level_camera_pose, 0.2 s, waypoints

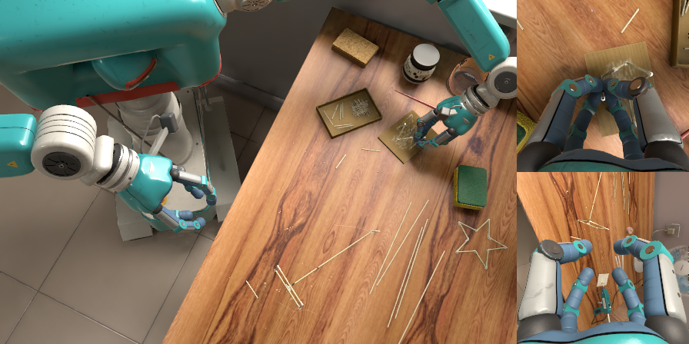R -92 658 187, 65 74 -16, 12 -31 -94, 36, tips 0 -25 123, 25 0 123, 0 25 123, -25 0 123. L 361 918 413, -54 80 -25, -82 -44 37, 3, tips 0 8 122, 8 0 123, 0 -8 123, -8 0 123. Camera 953, 0 94 35, 100 0 0
R477664297565574484512469406036t500500500i500500500m500500500r500500500 L590730353446580475418456537003t500500500i500500500m500500500r500500500

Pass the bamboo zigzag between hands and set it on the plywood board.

L590730353446580475418456537013t500505501i506500501m500495501r495500501
